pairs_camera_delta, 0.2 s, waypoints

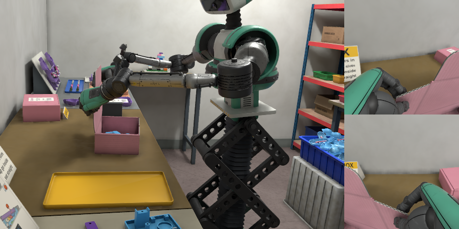R -301 -106 1575, 3 86 -50, -99 -4 -13, 0, tips 15 38 124, 22 50 126, 8 50 123, -9 41 58, -21 41 52. L -269 -20 1269, -10 50 86, 99 2 10, 0, tips 15 -41 124, 23 -53 125, 6 -53 125, -10 -40 58, -21 -40 53. Base. Camera 495, 6 -97 -25

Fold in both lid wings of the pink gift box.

R: position x=+4 y=+0 z=+1 rotation rx=-0.6 ry=+9.2 rz=+2.4 grip=+1 thumb thumb_x=+4 thumb_y=+27 thumb_z=-13 index index_x=-3 index_y=-16 index_z=-7 middle middle_x=-3 middle_y=-11 middle_z=-6 ring ring_x=-1 ring_y=+1 ring_z=-2 little little_x=+0 little_y=+0 little_z=+0 | L: position x=+4 y=+1 z=+0 rotation rx=+0.6 ry=-9.5 rz=-3.0 thumb thumb_x=+4 thumb_y=-29 thumb_z=-14 index index_x=-3 index_y=+13 index_z=-6 middle middle_x=-1 middle_y=+14 middle_z=-8 ring ring_x=+0 ring_y=-1 ring_z=-2 little little_x=+0 little_y=-1 little_z=-1 | base forward=+0 left=+0 turn_left=+0.0
